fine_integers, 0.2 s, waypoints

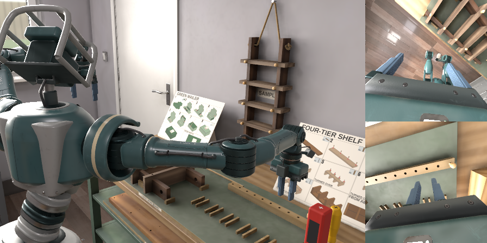R 421 -608 112, 0 1 -100, -40 -92 -1, 28. L 408 254 357, 0 0 -100, 0 -100 0, 110. Base. Camera -585 -759 643, 84 45 -28, 47 -88 0
42090,-60750,11221,-30694,6412,27,2800,40787,25385,35660,31409,-2,26,11000,0,0,0

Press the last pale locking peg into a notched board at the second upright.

40363,-68500,9821,-30755,6230,-119,2800,40781,25401,35693,31410,9,7,11000,-36,-56,0
